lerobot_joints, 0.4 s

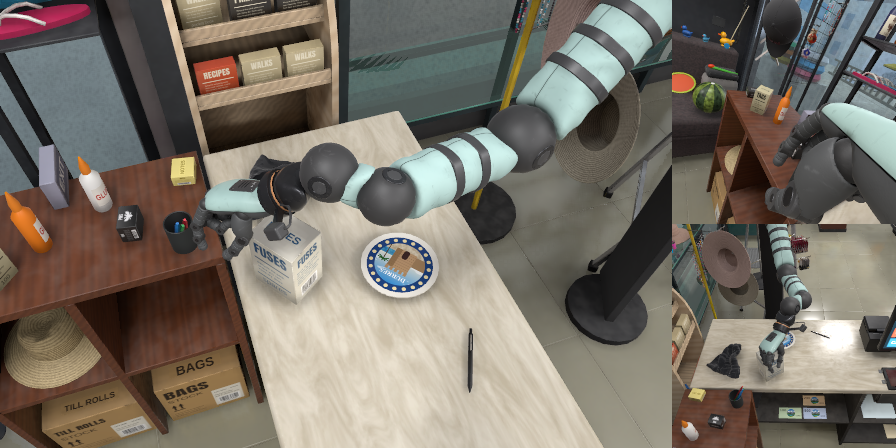R joints -15 42 64 55 -48 4, 727 33 176, 36 5 -93, 69 -69 23, 12, tips 15 27 124, 22 65 126, 5 43 74, -11 40 66, -27 38 60. Torso joints 252. Base. Camera 715 557 866, -20 -58 -79, -95 32 0
{"j1.pos": -15.4, "j2.pos": 42.1, "j3.pos": 64.2, "j4.pos": 55.1, "j5.pos": -48.2, "j6.pos": 3.7, "grip.pos": 13, "thumb_x.pos": 14.7, "thumb_y.pos": 27.2, "thumb_z.pos": 124.2, "index_x.pos": 22.1, "index_y.pos": 65.3, "index_z.pos": 125.6, "middle_x.pos": 5.0, "middle_y.pos": 43.3, "middle_z.pos": 74.3, "ring_x.pos": -11.3, "ring_y.pos": 40.3, "ring_z.pos": 66.0, "little_x.pos": -27.0, "little_y.pos": 37.6, "little_z.pos": 59.7, "t1.pos": 251.7, "forward.pos": 0.0, "left.pos": 0.0, "turn_left.pos": 0.0}

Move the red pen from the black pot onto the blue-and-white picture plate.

{"j1.pos": -15.5, "j2.pos": 42.6, "j3.pos": 64.6, "j4.pos": 56.1, "j5.pos": -48.7, "j6.pos": 2.5, "grip.pos": 13, "thumb_x.pos": 14.8, "thumb_y.pos": 27.1, "thumb_z.pos": 124.3, "index_x.pos": 22.0, "index_y.pos": 64.8, "index_z.pos": 125.5, "middle_x.pos": 5.0, "middle_y.pos": 43.3, "middle_z.pos": 73.8, "ring_x.pos": -11.3, "ring_y.pos": 39.9, "ring_z.pos": 65.6, "little_x.pos": -27.0, "little_y.pos": 37.6, "little_z.pos": 59.9, "t1.pos": 227.4, "forward.pos": 0.0, "left.pos": 0.0, "turn_left.pos": 0.0}
